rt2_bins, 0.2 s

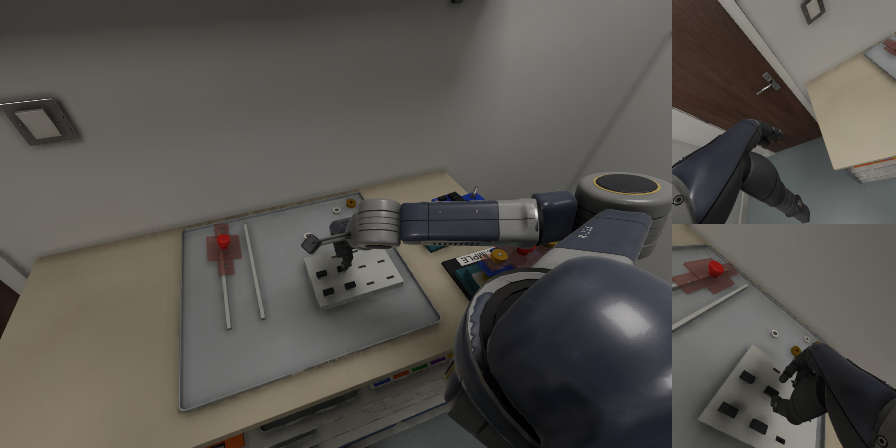R 453 -305 75, 0 0 -100, 96 -27 0, 11, tips 15 29 124, 15 65 126, 6 43 74, -10 40 66, -21 39 60. L 368 451 346, 0 0 -100, -100 0 0, 96, tips 15 12 123, 21 -106 124, 4 -106 125, -13 -107 122, -28 -104 102. Base. Head -34 44. Camera 100 -46 606, 59 -41 -70, -57 -83 0

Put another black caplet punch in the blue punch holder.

0 128 128 127 128 128 128 227 128 128 128 128 128 128 128 128 128 128 128 128 128 128 128 128 128 128 128 128 128 0 128 128 128 128 128 128 128 128 128 128 128 128 128 128 128 128 128 128 128 128
